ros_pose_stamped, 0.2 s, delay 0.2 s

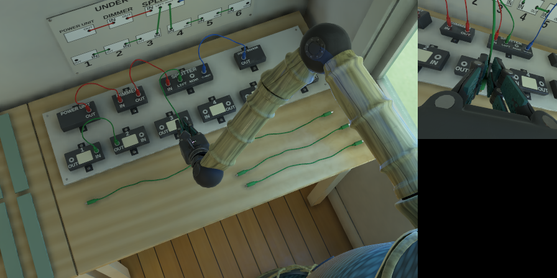R 766 41 107, 85 -13 -50, -17 -99 -3, 11. Camera 224 287 1571, 30 -19 -94, -53 -85 0
pose: {position: {x: 0.7658, y: 0.0411, z: 0.1071}, orientation: {x: 0.863, y: -0.080, z: 0.497, w: 0.028}}
gripper: {position: 0.0106}

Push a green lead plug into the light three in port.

pose: {position: {x: 0.7917, y: 0.0116, z: 0.1052}, orientation: {x: 0.724, y: -0.008, z: 0.690, w: 0.002}}
gripper: {position: 0.0002}
